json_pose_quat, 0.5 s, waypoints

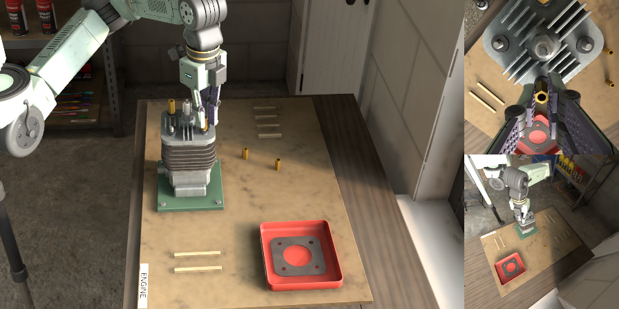R 626 4 238, 0 -1 -100, 70 72 0, 12. Base. Camera 593 -1036 1005, 7 76 -64, 100 -7 2
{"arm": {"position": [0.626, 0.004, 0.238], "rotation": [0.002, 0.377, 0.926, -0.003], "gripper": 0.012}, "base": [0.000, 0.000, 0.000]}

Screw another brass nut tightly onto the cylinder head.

{"arm": {"position": [0.626, 0.005, 0.239], "rotation": [-0.001, 0.045, 0.999, -0.003], "gripper": 0.027}}
